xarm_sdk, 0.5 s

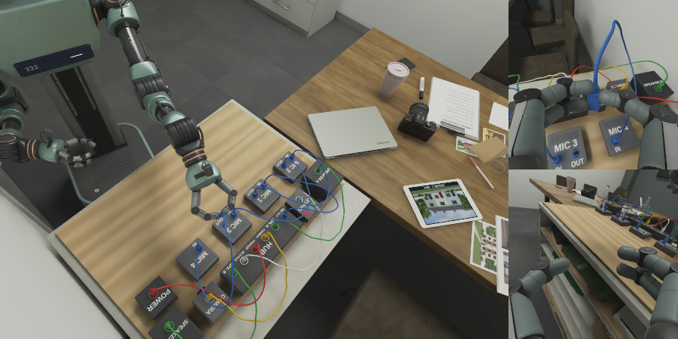R 398 -22 92, 40 90 -15, 88 -33 33, 55, tips 0 -37 134, 12 35 135, -12 36 135. L 863 207 239, 90 0 -43, 0 -100 0, 7, tips 0 15 129, 12 -7 130, -12 -12 130. Base. Camera 1164 46 1006, -42 33 -84, 52 85 8
right.set_servo_cartesian([398.1, -21.7, 92.0, 114.9, -68.5, 132.7])
right.set_gripper_position(371)
right.move_thumb(0.0, -36.7, 134.4)
right.move_index(11.5, 35.3, 135.5)
right.move_middle(-11.5, 35.5, 135.4)
left.set_servo_cartesian([863.3, 206.6, 238.6, -179.9, -64.5, 0.0])
left.set_gripper_position(48)
left.move_thumb(0.0, 14.6, 129.1)
left.move_index(11.5, -7.4, 130.1)
left.move_middle(-11.5, -12.0, 130.0)
base.move(0.0, 0.0, 0.0)

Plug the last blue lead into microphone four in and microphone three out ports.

right.set_servo_cartesian([399.5, -18.9, 91.4, 115.5, -68.5, 132.1])
right.set_gripper_position(372)
right.move_thumb(0.0, -36.1, 133.8)
right.move_index(11.5, 35.6, 135.5)
right.move_middle(-11.5, 35.7, 135.6)
left.set_servo_cartesian([864.9, 210.2, 236.4, -180.4, -64.4, 0.3])
left.set_gripper_position(0)
left.move_thumb(0.0, 2.6, 121.9)
left.move_index(11.5, 2.3, 124.9)
left.move_middle(-11.5, -2.5, 125.2)
base.move(0.5, 0.9, 0.1)
